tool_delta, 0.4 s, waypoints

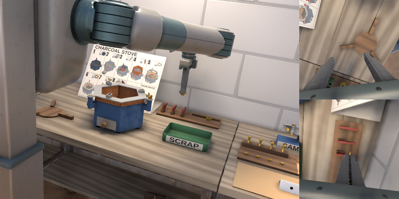R 215 458 1399, 0 100 1, 34 -1 94, 3. L -406 402 1349, 0 100 0, 14 0 -99, 82. Base. Camera 589, 4 35 94, 99 -11 0

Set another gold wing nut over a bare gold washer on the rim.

R642440423501500502497 L500500500 B500500500
